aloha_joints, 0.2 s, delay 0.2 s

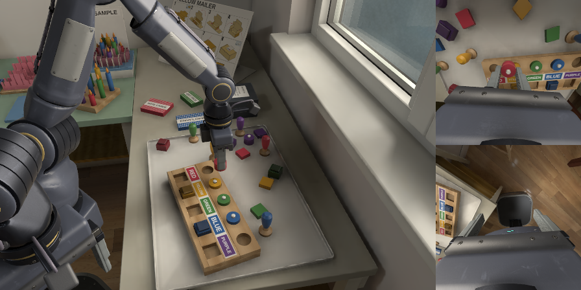R joints -58 35 -19 92 -4 68 43, 373 56 251, 0 0 -100, 0 -100 0, 110. L joints 33 15 -26 110 -6 39 -3, 256 521 102, 0 0 -100, 77 -64 0, 32. Torso joints 484. Base. Camera 680 20 688, -50 59 -63, 77 64 -2
[0.573, 0.263, -0.461, 1.914, -0.108, 0.689, -0.050, 0.29, -1.017, 0.606, -0.336, 1.611, -0.078, 1.187, 0.753, 1.00, 0.484, 0.000, 0.000, 0.000]

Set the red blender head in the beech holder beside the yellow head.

[0.702, 0.269, -0.468, 1.997, -0.048, 0.580, -0.219, 0.23, -1.016, 0.606, -0.336, 1.610, -0.078, 1.187, 0.752, 1.00, 0.484, 0.000, 0.000, 0.000]
